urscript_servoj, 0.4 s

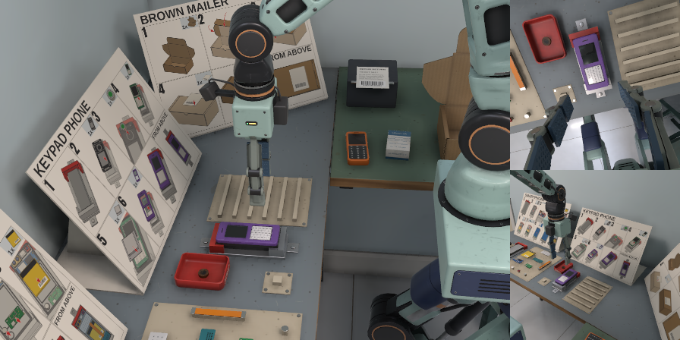R joints 15 8 21 120 -4 52 7, 410 26 162, 0 -1 -100, 2 -100 1, 70. Torso joints 303. Camera 242 895 870, 16 -78 -61, -99 -16 -5
servoj([0.2599, 0.1468, 0.3581, 2.0925, -0.0727, 0.9107, 0.1169])
rq_move(126)
set_torso([0.303])

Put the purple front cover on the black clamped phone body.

servoj([0.2624, 0.1256, 0.3588, 2.0953, -0.0623, 0.9330, 0.1089])
